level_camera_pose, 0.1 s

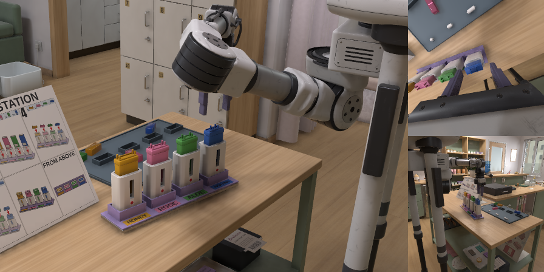R 50 496 1351, -3 100 3, 81 1 59, 62. Base. Camera 702, 2 39 92, 100 -5 0
R512624588497600503581501559062 B500500500

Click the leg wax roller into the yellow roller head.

R511629599498600502593501536024
